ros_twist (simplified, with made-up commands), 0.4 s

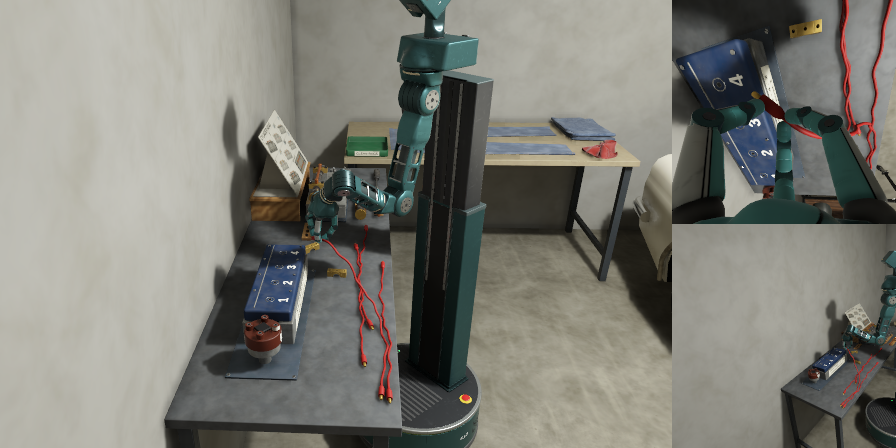R 411 -96 214, 4 -14 -99, -7 99 -14, 21, tips 0 -35 152, 9 5 152, -9 5 152. Base. Camera 1386 1208 1069, -56 -70 -44, -78 63 -1

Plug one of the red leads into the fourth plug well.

twist: {linear: {x: 0.063, y: -0.094, z: 0.013}, angular: {x: 0.94, y: -0.06, z: 0.14}}
gripper: {position: 0.006}
thumb: {thumb_x: 0.000, thumb_y: 0.000, thumb_z: 0.000}
index: {index_x: 0.000, index_y: 0.000, index_z: 0.000}
middle: {middle_x: 0.000, middle_y: 0.000, middle_z: 0.000}
cmd_vel: {linear: {x: 0.000, y: 0.000}, angular: {z: 0.000}}
